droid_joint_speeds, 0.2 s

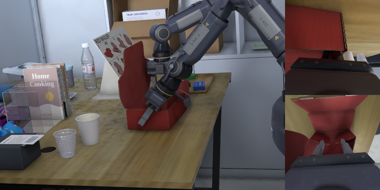R joints -4 49 18 71 -32 69 -56, 569 -88 827, 1 7 -100, -100 5 0, 56. L joints -44 53 -43 101 -12 4 27, 602 120 784, 62 7 -79, 0 100 8, 17. Torso joints 387. Base. Camera 160 1603 1296, 27 -93 -26, -96 -25 -10

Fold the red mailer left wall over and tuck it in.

[-0.01, -0.01, 0.00, -0.03, 0.01, 0.04, -0.01, 0.49, 0.03, 0.10, 0.01, -0.01, 0.02, -0.09, 0.02, 0.88, 0.000, 0.000, 0.000, 0.00]
